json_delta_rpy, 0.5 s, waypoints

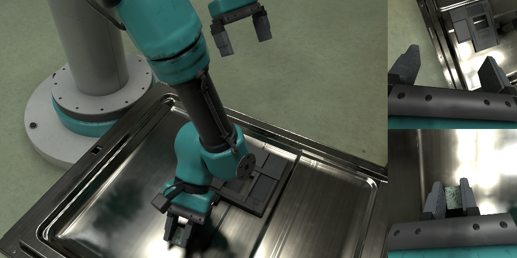R 435 -430 24, -3 -64 -77, -100 5 -1, 25. L 454 -60 244, 50 -38 -78, -61 -80 0, 94. Camera 578 -712 681, -24 63 -74, 94 34 -1

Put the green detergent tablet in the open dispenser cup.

{"right": {"position": {"x": 4.7, "y": 1.7, "z": 20.0}, "rotation": {"roll": 0.0, "pitch": -0.1, "yaw": 3.2}, "grip": 0.23}}
